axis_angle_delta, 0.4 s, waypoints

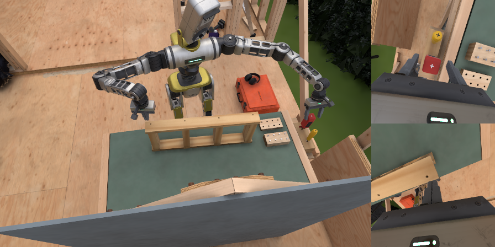R 360 -334 299, 0 0 -100, -34 -94 0, 0. L 524 584 132, 37 -4 -93, -10 -99 0, 70. Base. Camera 1061 -282 1317, -51 11 -85, 27 96 -4

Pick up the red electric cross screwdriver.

right position: 0.0 0.0 0.0; gripper: 0.5
left position: -0.2 0.2 -7.2; rotation: 0.00 0.03 -1.00 0.5
base: 0.0 0.0 0.0
